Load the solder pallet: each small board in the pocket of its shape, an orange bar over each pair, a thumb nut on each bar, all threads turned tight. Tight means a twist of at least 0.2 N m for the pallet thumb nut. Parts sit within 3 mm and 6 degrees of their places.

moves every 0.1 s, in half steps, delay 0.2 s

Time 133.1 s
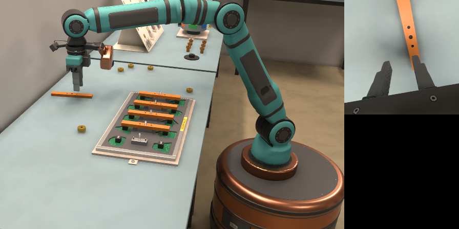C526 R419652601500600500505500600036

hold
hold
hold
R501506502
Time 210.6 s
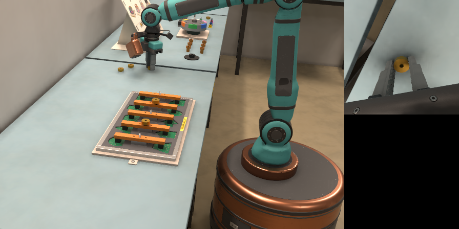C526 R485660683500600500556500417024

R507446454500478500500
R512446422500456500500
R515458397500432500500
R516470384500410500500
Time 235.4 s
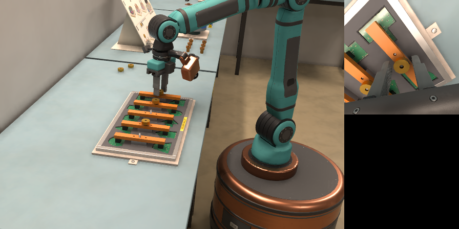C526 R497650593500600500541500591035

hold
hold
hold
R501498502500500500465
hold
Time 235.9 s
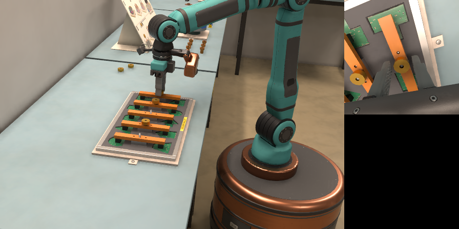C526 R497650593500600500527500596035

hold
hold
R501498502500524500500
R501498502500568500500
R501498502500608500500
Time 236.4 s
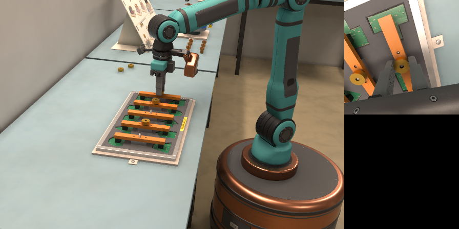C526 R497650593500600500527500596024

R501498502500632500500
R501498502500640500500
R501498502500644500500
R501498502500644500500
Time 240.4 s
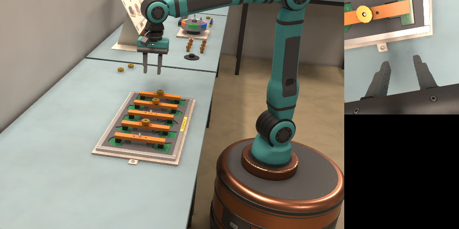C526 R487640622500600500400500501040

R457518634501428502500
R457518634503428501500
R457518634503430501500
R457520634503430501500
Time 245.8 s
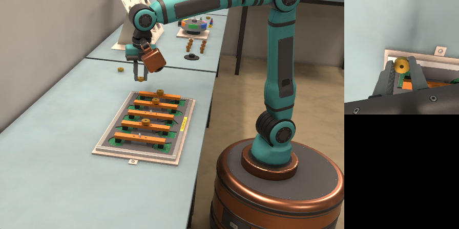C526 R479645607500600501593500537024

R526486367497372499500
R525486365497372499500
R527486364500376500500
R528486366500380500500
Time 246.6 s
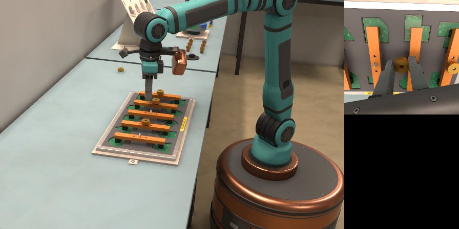C526 R488642563500600501478499598024

R507512474498480501500
hold
R502500499
hold
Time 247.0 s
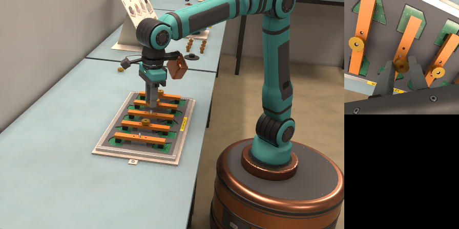C526 R490644554500600500457500590024

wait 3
R501496504
hold
hold
R502500506
R502504506
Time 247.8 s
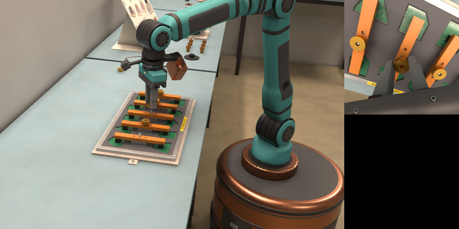C526 R490644554500600500456500590024

R502508506
R501510502
R503510501
R503512501
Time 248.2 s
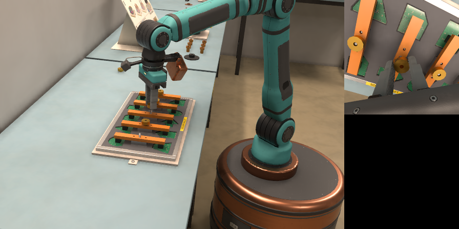C526 R490646554500600500456500590024

R503510501
R503512501
R503514501
R503516501502508499500
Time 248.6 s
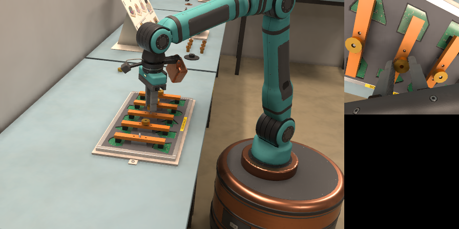C526 R490647554500600500456500590024

R501516502502546499500
R501516502500590500500
R501516502500624500500
R501514502500640500500
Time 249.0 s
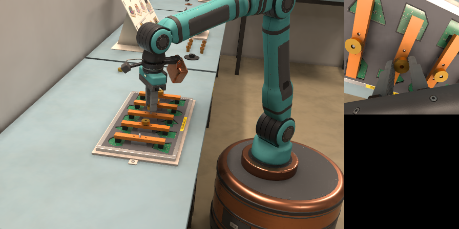C526 R490647554500600500468499595025

R503502503500644500500
R504498505498646501500
R503498503498644501500
R503498503500644500500
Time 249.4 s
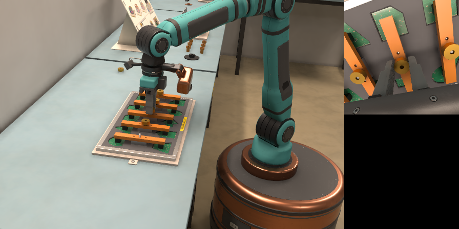C526 R490649554500600501544499590024

R503498503501644502500
R503498503501644502500
R501498504501644502500
R501498504501644502500
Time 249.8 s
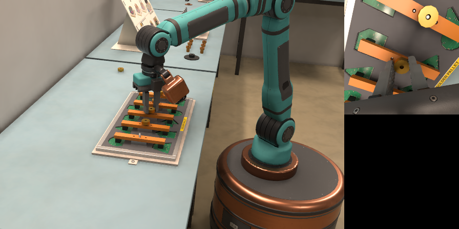C526 R490649554500600500596500528024

R501498504501644502500
R501498504501646502500
R501498504501646502500
R501498504501644502500
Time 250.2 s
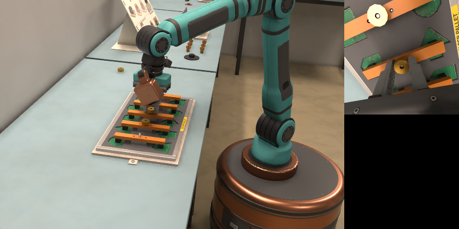C526 R490649554501600500586499448024

R501498504503644501500
R501498504503644501500
R501498504503644501500
R500498504503644501500
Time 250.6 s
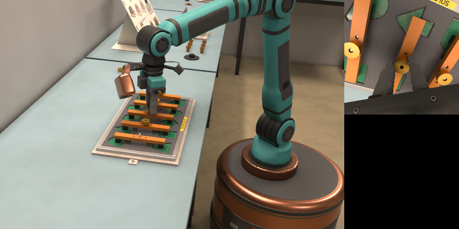C526 R490649554500600499509499400024

R500498504503644501500
R500498504502644499500
R500498504502644499500
R500498504502646499500
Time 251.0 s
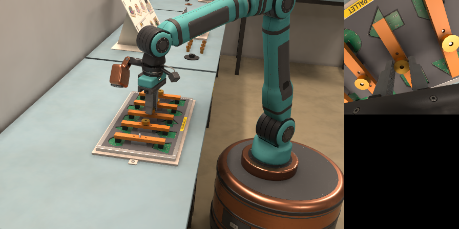C526 R490649554500600499433499426024

R500498506502646499500
R500498506502644499500
R500498506502644499500
R502498506502638499500
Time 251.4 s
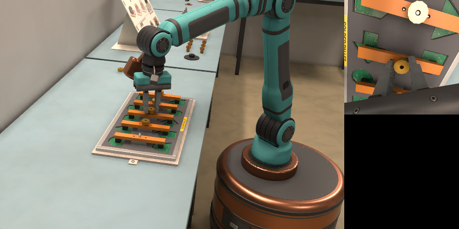C526 R490649554499600499401499490024

R502498506502606499500
R502498506501568497512
R502498506501532497500
hold
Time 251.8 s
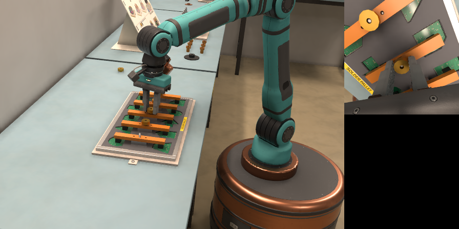C526 R490649554499600500419499558026

hold
R503496501500494500500
R503496501500458500500
R503496501500414500500
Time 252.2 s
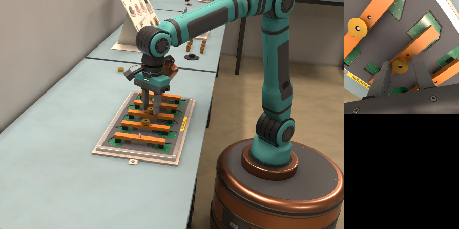C526 R490649554500600500424500565036

R503496501500382500500
R501496502500368500500
R501496504500366500500
R501496504498364501500
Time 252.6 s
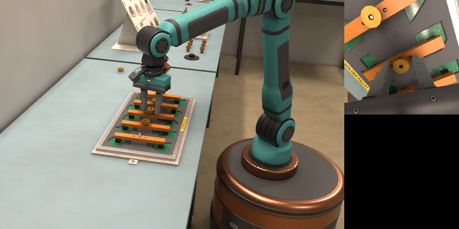C526 R490649554500600500403500524036

R503496503498364501500
R503496501498364501500
R503498501500364500500
R503498501500364500500
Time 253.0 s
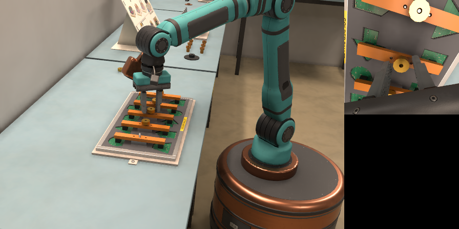C526 R490649554500600500420500441036

R503498501500364500500
R503496501498364501500
R501496502498366501500
R501496502498366501500
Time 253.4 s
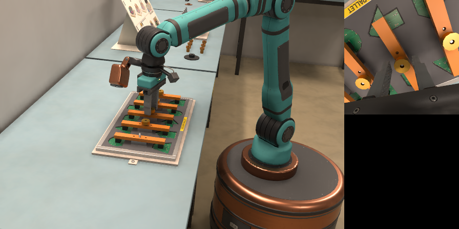C526 R490649554500600501485501401036

R501496502500366500500
R503498501500364500500
R503498501500364500500
R503498503499364498500
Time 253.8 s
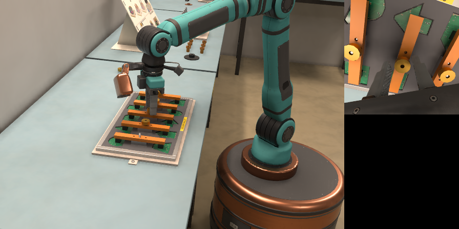C526 R490649554500600500558501419036

R501496504499364498500
R501496502499364498500
R501496502500364500500
R503496501500364500500
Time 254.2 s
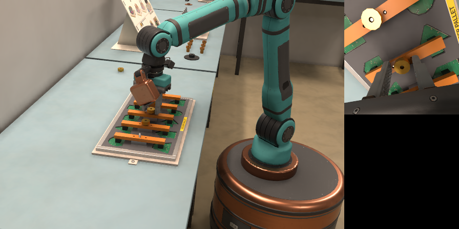C526 R490649554500600500597500474036

R503496501500364500500
R503498501499364498500
R501498502499366498500
R501498502500366500500
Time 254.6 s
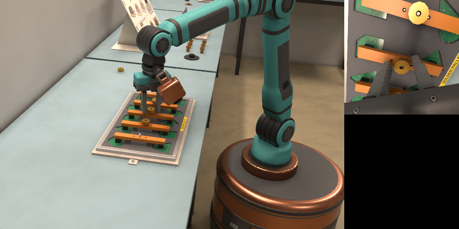C526 R490649554500600500587500550036

R501496502500364500500
R503496501500364500500
R503496501500364500500
R503498501500372500500
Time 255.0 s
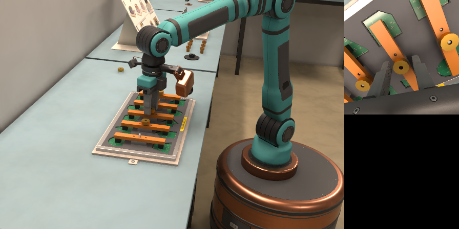C526 R490649554500600500527500596036

R503498501500408500500
R503498501500450500500
hold
hold
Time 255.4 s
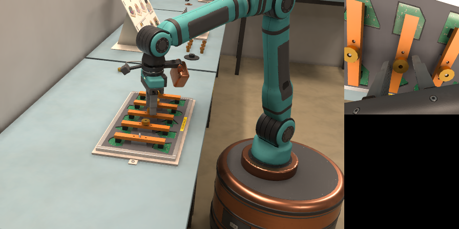C526 R490649554500600500460500592036

hold
hold
R501496502500498500500
R502496499
hold
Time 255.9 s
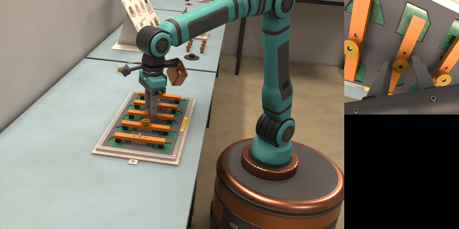C526 R490649554500600500458500591036

hold
R503496501500500500464
hold
hold
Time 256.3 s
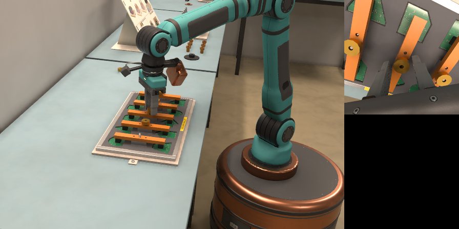C526 R490649554500600500457500590024

hold
R501498502500508500500
R501498502501546502500
R501498502501590502500
R501498502501624502500
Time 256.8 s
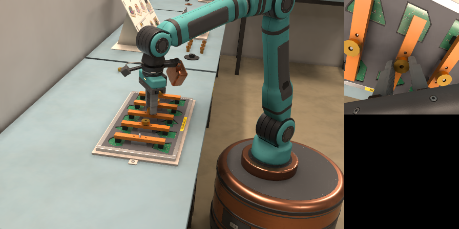C526 R490649554500600500463500593024

R501498502500638500500
R503498501500642500500
R503498501500644500500
R503498501500644500500
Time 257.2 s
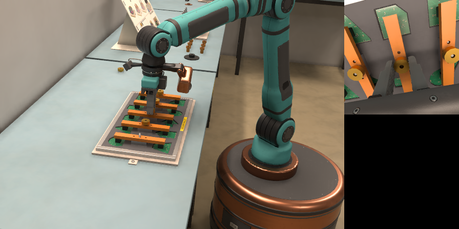C526 R490649554500600500536500593024

R501498502500644500500
R501498502500644500500
R501498502500644500500
R501498502501644502500
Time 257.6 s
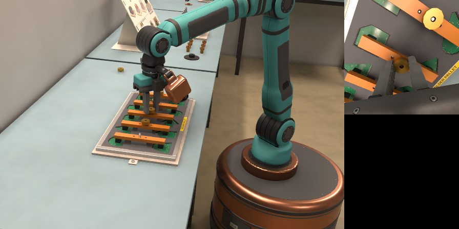C526 R490649554500600500593500537024

R501498502501644502500
R501498502501644502500
R501498502501644502500
R501498502501644502500
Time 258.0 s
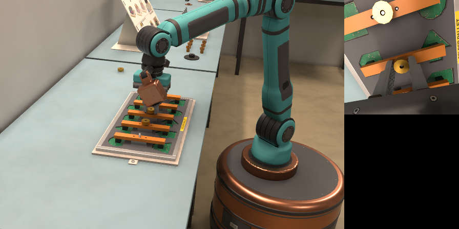C526 R490649554500600500590500457024

R501498502501644502500
R501498502501644502500
R501498502501644502500
R501498502501644502500
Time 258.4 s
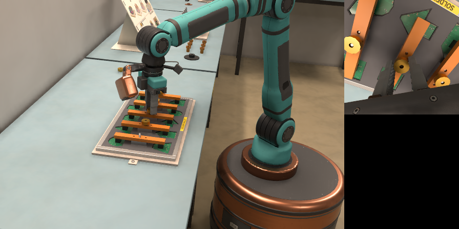C526 R490649554500600500519500402024

R501498502501644502500
R501498502502644499500
R501498502502644499500
R501498502502644499500
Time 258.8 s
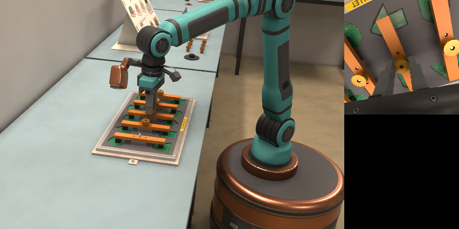C526 R490649554500600500440500420024

R501498502502644499500
R501498502502644499500
R501498502502644499500
R501498502502644499500
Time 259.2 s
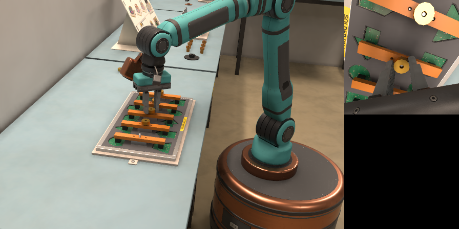C526 R490649554500600500402500479024

R501498502502638499500
R501498502500606500500
R501498502500568500512
R501498502500532500500
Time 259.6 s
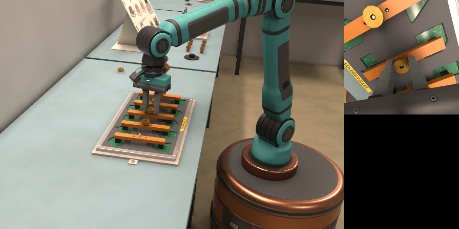C526 R490649554500600500416500554024

hold
R503496503
R503496503500494500500
R503496503500458500500
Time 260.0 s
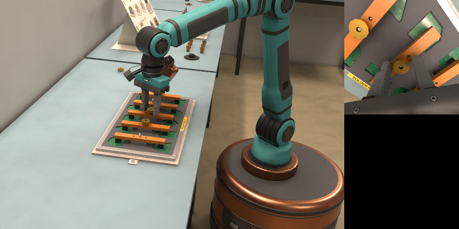C526 R490650554500600500424500565036

R503496501500414500500
R503496501500382500500
R503496501500368500500
R503496501500366500500
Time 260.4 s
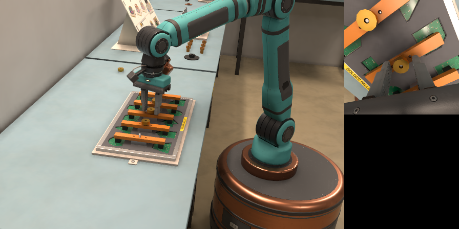C526 R490650554500600500406500533036

R503496501498364501500
R503498501498364501500
R501498502498364501500
R501498502500364500500
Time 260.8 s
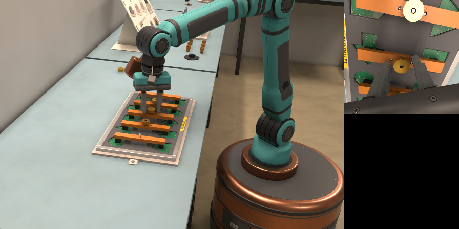C526 R490649554500600500414500449036

R501496502500364500500
R503496501500364500500
R503496503498366501500
R503496503498366501500
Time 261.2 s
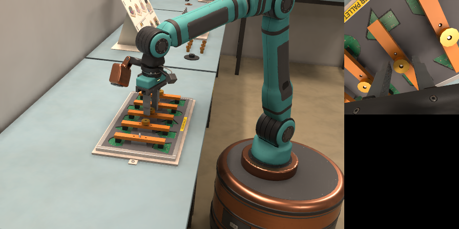C526 R490650554500600501466501406036

R503496503498364501500
R501496502500364500500
R501498502500364500500
R501498502500364500500
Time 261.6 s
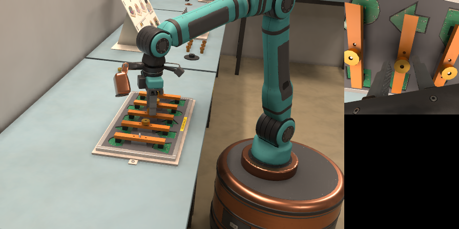C526 R490649554500600500542500409036

R503498501499364498500
R503496501499364498500
R503496501499366498500
R501496502500366500500
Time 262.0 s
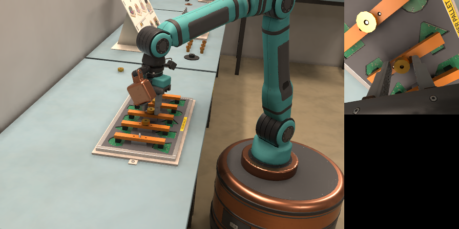C526 R490649554500600500594500465036

R501496502500364500500
R501498502500364500500
R503498501499364498500
R503498501499364498500
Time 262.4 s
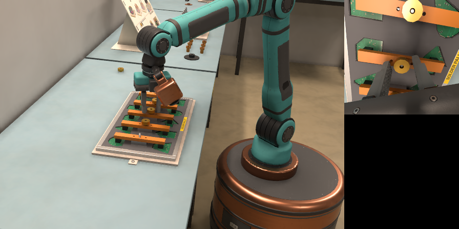C526 R490649554500600500587500550036

R503496501499364498500
R501496502500364500500
R501496502500364500500
R503498501500366500500
